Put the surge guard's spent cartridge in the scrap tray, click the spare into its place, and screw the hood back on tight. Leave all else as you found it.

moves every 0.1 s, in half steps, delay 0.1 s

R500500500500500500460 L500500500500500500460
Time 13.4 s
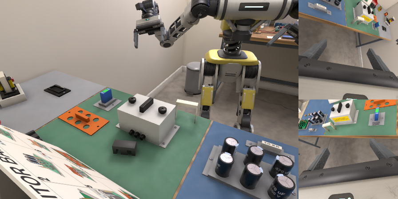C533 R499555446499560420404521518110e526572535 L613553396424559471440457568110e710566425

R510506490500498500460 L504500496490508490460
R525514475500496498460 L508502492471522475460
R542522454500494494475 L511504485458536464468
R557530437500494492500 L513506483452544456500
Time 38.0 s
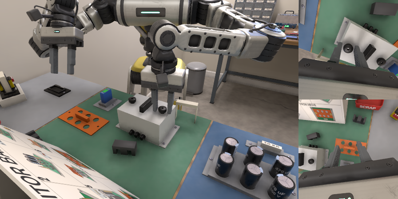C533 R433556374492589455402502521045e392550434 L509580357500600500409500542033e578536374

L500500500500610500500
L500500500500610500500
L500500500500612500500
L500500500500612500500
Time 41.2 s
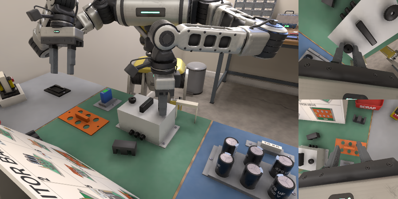C533 R433556374492589455402502521045e391550434 L509580357500600500486500599024e579534374

L502500500498390500500e500500500
L502500500500388500500
L502500500500388500500
L502500500500388500500
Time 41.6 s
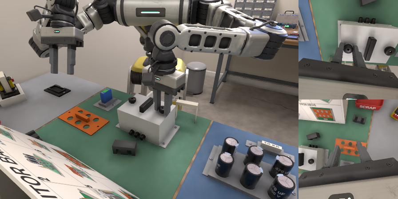C533 R433556374492589455402502521045e392550434 L509580357500600500417500556024e579535374

L502500502500390500500
L500500502500390498500
L500500502500388500500
L500500502500388500500
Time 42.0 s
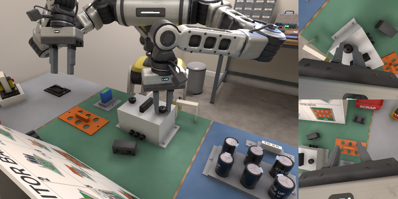C533 R433556374492589455402502521045e392550434 L509580357500600500403500477024e578537374

L500500502500390500500
L500500500500390500500
L500500500500390500500
L500500500500396500500
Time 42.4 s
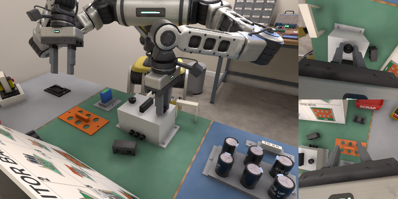C533 R433556374492589455402502521045e392550434 L509580357500600500452500412024e578539374

L500500500500434500500
hold
hold
L500500500500500500500
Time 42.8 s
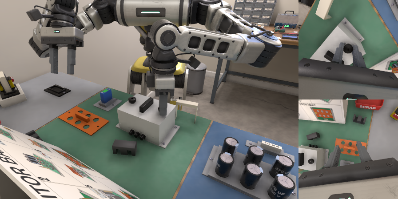C533 R433556374492589455402502521045e392550434 L509580357500600500500500400024e578540375

hold
L500500500500508500510
L500500500500546500508
L500500500500588500500
L500500500500608500500
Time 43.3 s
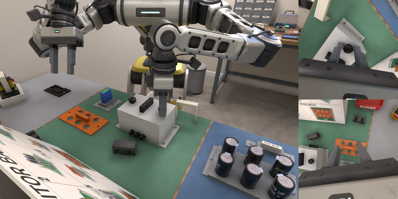C533 R433556374492589455402502521045e392550434 L509580357500600500486500401033e578540375

L500500500500610500500
L500500500500610500500
L500498500500610500500
L500500500500612500500
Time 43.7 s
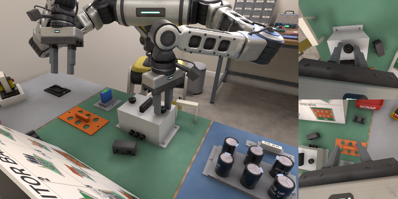C533 R433556374492589455402502521045e392550434 L509580357500600500418500443032e578538374

L500500500500612500500
L500500500500610500500
L500500500500610500500
L500500500500610500500
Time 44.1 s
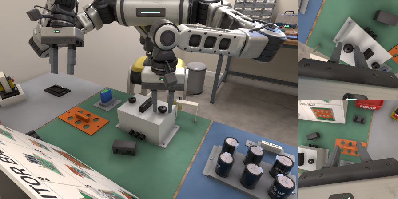C533 R433556374492589455402502521045e392550434 L509580357500600500403500523032e578536374

L500500500500610500500
L500500500500612500500
L500500500500612500500
L500500498500610500500
